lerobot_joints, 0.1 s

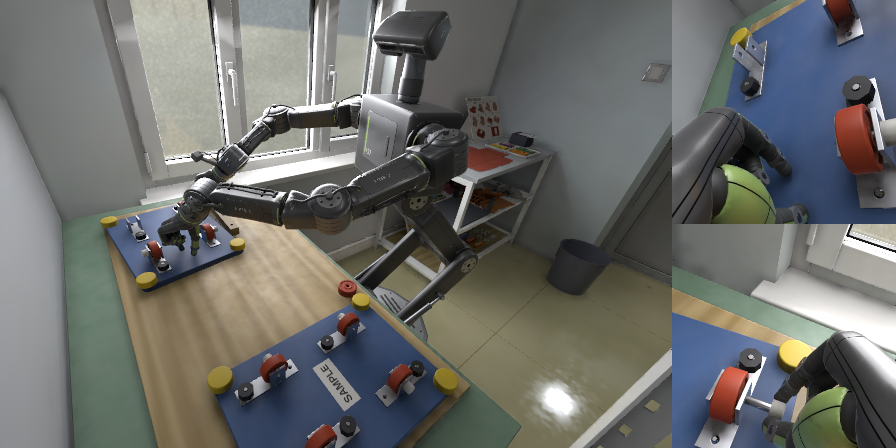R joints 78 34 -94 87 37 -85 139, 617 -230 60, 40 14 -91, 33 -95 -1, 4, tips 16 34 124, 15 61 125, 7 45 63, -10 43 56, -22 42 51. L joints 70 6 -66 45 68 -53 -13, 656 -2 41, 1 0 -100, -71 70 0, 15, tips 14 -24 125, 15 -66 126, 6 -43 74, -9 -40 66, -21 -39 59. Torso joints 342. Base. Camera 577 765 565, -37 -77 -52, -92 39 8
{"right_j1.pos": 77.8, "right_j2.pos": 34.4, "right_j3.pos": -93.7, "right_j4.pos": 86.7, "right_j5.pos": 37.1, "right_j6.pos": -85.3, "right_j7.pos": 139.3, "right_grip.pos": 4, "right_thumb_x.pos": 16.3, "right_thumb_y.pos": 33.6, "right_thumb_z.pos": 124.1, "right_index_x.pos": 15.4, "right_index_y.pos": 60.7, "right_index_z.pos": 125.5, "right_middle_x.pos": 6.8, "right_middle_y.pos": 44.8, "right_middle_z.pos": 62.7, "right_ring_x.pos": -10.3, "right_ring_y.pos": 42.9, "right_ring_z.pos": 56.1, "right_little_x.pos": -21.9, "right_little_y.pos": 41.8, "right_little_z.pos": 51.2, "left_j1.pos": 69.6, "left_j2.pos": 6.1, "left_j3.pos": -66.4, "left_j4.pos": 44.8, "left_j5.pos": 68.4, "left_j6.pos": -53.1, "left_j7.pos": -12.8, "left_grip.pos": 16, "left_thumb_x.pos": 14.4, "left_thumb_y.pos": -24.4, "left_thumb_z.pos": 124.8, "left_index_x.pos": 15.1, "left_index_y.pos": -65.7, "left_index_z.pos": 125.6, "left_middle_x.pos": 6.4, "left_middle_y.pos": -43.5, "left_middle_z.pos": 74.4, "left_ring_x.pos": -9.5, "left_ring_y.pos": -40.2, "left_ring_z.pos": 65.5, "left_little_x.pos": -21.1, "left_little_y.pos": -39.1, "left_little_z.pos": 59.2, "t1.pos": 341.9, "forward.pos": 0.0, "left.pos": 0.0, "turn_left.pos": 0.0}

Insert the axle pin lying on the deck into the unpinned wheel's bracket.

{"right_j1.pos": 77.9, "right_j2.pos": 33.9, "right_j3.pos": -93.6, "right_j4.pos": 85.7, "right_j5.pos": 37.2, "right_j6.pos": -85.1, "right_j7.pos": 138.9, "right_grip.pos": 0, "right_thumb_x.pos": 19.2, "right_thumb_y.pos": 65.7, "right_thumb_z.pos": 108.1, "right_index_x.pos": 22.0, "right_index_y.pos": 28.1, "right_index_z.pos": 107.9, "right_middle_x.pos": 6.8, "right_middle_y.pos": 44.8, "right_middle_z.pos": 64.2, "right_ring_x.pos": -10.4, "right_ring_y.pos": 43.0, "right_ring_z.pos": 56.6, "right_little_x.pos": -21.3, "right_little_y.pos": 41.1, "right_little_z.pos": 51.4, "left_j1.pos": 68.6, "left_j2.pos": 5.8, "left_j3.pos": -66.6, "left_j4.pos": 43.8, "left_j5.pos": 68.3, "left_j6.pos": -52.1, "left_j7.pos": -13.5, "left_grip.pos": 0, "left_thumb_x.pos": 15.5, "left_thumb_y.pos": -29.6, "left_thumb_z.pos": 124.1, "left_index_x.pos": 14.1, "left_index_y.pos": -69.6, "left_index_z.pos": 125.6, "left_middle_x.pos": 6.4, "left_middle_y.pos": -43.5, "left_middle_z.pos": 74.5, "left_ring_x.pos": -9.5, "left_ring_y.pos": -40.2, "left_ring_z.pos": 65.6, "left_little_x.pos": -21.4, "left_little_y.pos": -39.1, "left_little_z.pos": 60.1, "t1.pos": 341.5, "forward.pos": 0.1, "left.pos": 0.0, "turn_left.pos": 0.0}
